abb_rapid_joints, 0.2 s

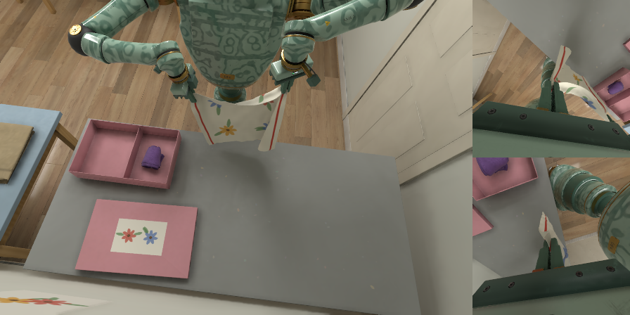R joints 75 44 -79 132 116 -100 30, 304 -105 347, -6 25 -97, -100 5 8, 2. L joints 141 44 -126 126 152 -94 122, 316 207 476, -10 6 -99, 48 -87 -10, 3. Torso joints 499. Base. Camera 881 88 1112, -43 -1 -90, -12 99 5
T_ROB_R: MoveAbsJ [75.5,44.3,-79.1,131.5,116.4,-100.1,30.1], vmax, fine, tool0;
T_ROB_R: g_MoveTo 1.9;
T_ROB_L: MoveAbsJ [141.3,44.0,-126.4,125.8,151.5,-94.1,122.5], vmax, fine, tool0;
T_ROB_L: g_MoveTo 3.3;
Set_torso [499.1];
Set_base [0.0,0.0,0.0];

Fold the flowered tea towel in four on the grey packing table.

T_ROB_R: MoveAbsJ [91.7,35.6,-84.2,128.9,136.2,-109.9,40.1], vmax, fine, tool0;
T_ROB_R: g_MoveTo 0.0;
T_ROB_L: MoveAbsJ [140.4,54.2,-130.4,132.0,146.3,-93.9,145.2], vmax, fine, tool0;
T_ROB_L: g_MoveTo 5.0;
Set_torso [500.0];
Set_base [-0.1,0.0,0.0];
